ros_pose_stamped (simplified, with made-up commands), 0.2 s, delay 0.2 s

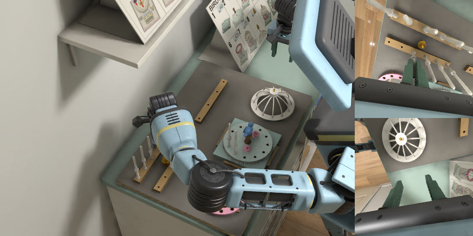R 416 -252 978, 0 0 -100, 100 1 0, 52. L 588 237 925, 0 1 -100, 17 -99 -1, 6. Base. Camera 41 997 2196, 35 -53 -77, -87 -49 -6
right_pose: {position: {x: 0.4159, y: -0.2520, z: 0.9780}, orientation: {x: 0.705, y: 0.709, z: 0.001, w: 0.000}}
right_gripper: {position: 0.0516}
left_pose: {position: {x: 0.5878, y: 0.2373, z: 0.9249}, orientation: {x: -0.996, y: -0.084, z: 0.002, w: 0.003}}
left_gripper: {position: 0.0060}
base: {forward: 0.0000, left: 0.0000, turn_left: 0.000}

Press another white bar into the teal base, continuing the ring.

right_pose: {position: {x: 0.4158, y: -0.2521, z: 0.9781}, orientation: {x: 0.705, y: 0.709, z: 0.001, w: 0.000}}
left_pose: {position: {x: 0.5610, y: 0.2105, z: 0.9629}, orientation: {x: -0.996, y: -0.084, z: 0.002, w: 0.004}}
left_gripper: {position: 0.0000}
